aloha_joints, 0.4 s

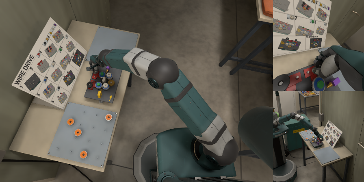R joints -46 56 76 15 27, 519 526 948, -21 17 -96, 90 42 -12, 15, tips 16 32 123, 25 59 125, 7 65 125. Torso joints 728. Base. Camera 13 329 1827, 39 -5 -92, -1 -100 5
[-0.809, 0.979, 1.329, 0.264, 0.470, 0.15, 0.016, 0.032, 0.123, 0.025, 0.059, 0.125, 0.007, 0.065, 0.125, 0.728, 0.000, 0.000, 0.000]

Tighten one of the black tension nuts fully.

[-0.799, 0.970, 1.339, 0.257, 0.467, 0.30, 0.016, 0.023, 0.123, 0.026, 0.070, 0.125, 0.007, 0.074, 0.124, 0.728, 0.000, 0.000, -0.002]
